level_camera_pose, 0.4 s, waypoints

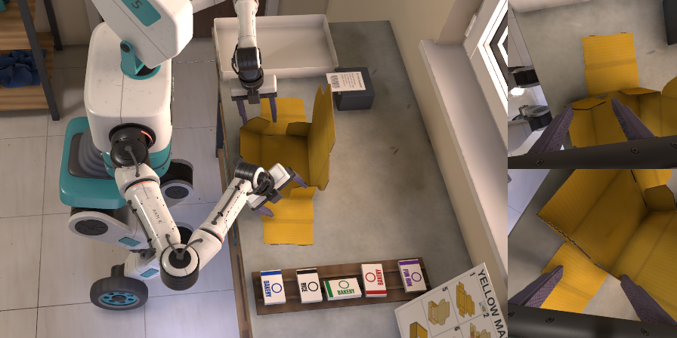R 207 1564 945, 46 84 27, 71 -54 46, 116. L 130 1530 1199, 20 98 0, 98 -20 1, 77. Base. Camera 1613, 6 83 55, 100 -7 0
R552891486546584527571446546116 L532882550520598500598480501077 B500500500

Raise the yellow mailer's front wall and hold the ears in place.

R551895486542587526573451546116 L542882550521598500598479503076
